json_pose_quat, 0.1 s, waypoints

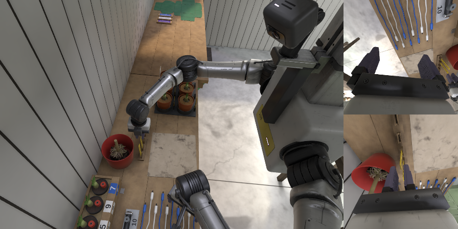R 595 -48 147, 0 0 -100, -100 -1 0, 16. L 379 288 249, 0 0 -100, 87 -50 0, 94. Base. Camera 449 498 956, 1 -65 -76, -100 -8 6
{"right": {"position": [0.595, -0.048, 0.147], "rotation": [0.002, -0.709, 0.705, 0.000], "gripper": 0.016}, "left": {"position": [0.379, 0.288, 0.249], "rotation": [0.000, -0.866, -0.500, 0.000], "gripper": 0.094}, "base": [0.000, 0.000, 0.000]}

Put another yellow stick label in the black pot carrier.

{"right": {"position": [0.595, -0.048, 0.127], "rotation": [-0.002, -0.711, 0.703, -0.001]}, "left": {"position": [0.380, 0.288, 0.250], "rotation": [-0.002, -0.868, -0.497, 0.000]}}
